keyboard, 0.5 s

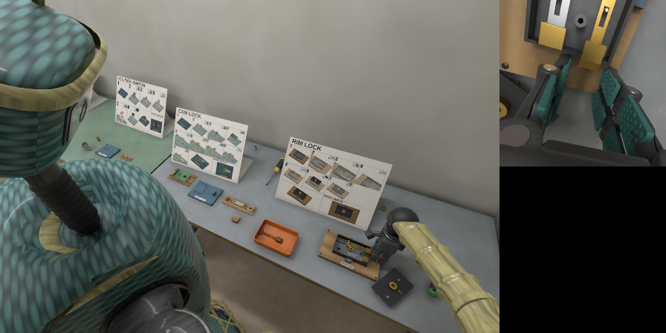R 460 936 447, 0 100 0, 47 -1 88, 35. Base. Camera 976, -2 71 71, 100 3 0

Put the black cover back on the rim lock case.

> a1 r36
